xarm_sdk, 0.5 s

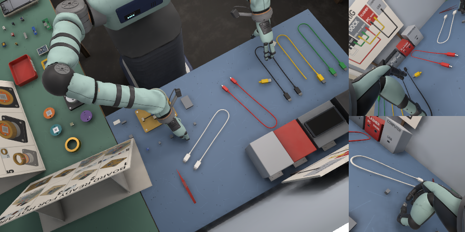R 605 -77 6, -5 17 -98, 100 1 -5, 9, tips 14 24 91, 15 55 92, 5 37 63. L 492 305 104, -1 0 -100, -100 0 1, 81, tips 13 10 103, 18 -89 104, 3 -90 105. Base. Camera 846 -132 1000, -29 5 -95, 46 88 -10
right.set_servo_cartesian([605.2, -77.3, 5.7, -177.2, -9.9, 90.1])
right.set_gripper_position(92)
right.move_thumb(14.3, 24.4, 90.8)
right.move_index(14.6, 54.7, 91.8)
right.move_middle(4.8, 36.7, 62.7)
left.set_servo_cartesian([491.9, 305.3, 103.6, 179.7, 0.0, -89.9])
left.set_gripper_position(850)
left.move_thumb(12.7, 10.3, 103.3)
left.move_index(17.8, -89.0, 104.3)
left.move_middle(3.4, -89.5, 105.2)
base.move(0.0, 0.0, 0.0)

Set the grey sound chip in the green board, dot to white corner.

right.set_servo_cartesian([605.2, -77.4, 5.8, -177.2, -10.0, 90.1])
right.set_gripper_position(0)
right.move_thumb(14.3, 29.4, 90.8)
right.move_index(15.9, 46.3, 92.0)
right.move_middle(4.7, 36.7, 62.9)
left.set_servo_cartesian([492.0, 305.1, 103.6, 179.7, 0.0, -89.9])
base.move(0.1, -0.1, 0.0)
